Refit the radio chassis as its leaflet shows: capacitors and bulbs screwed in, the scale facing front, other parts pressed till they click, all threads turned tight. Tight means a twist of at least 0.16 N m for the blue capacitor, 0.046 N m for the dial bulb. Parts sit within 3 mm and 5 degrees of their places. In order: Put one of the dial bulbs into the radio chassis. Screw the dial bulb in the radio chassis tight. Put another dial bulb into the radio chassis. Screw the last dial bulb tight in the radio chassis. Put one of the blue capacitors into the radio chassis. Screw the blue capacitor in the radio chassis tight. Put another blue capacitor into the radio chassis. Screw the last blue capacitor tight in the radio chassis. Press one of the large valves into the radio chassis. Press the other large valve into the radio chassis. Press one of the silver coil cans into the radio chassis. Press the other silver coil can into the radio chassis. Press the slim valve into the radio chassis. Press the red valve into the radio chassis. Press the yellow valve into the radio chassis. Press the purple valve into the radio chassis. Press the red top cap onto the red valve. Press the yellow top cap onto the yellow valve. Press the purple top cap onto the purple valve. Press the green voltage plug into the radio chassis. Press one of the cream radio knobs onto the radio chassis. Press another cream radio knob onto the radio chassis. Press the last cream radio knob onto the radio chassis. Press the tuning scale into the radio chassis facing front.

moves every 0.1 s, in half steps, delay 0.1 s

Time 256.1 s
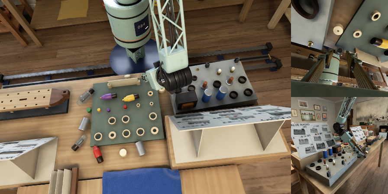C562 R489707393472576558410500457056e493545408

hold
hold
R500500500500500500460
R500500500500500500460
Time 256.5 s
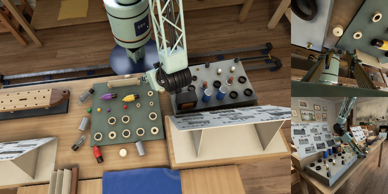C562 R489708393472577558410500457056e493546408

R500500500500500500460
R500498500500500500460
R500500500500500500490
R500500500500500500490
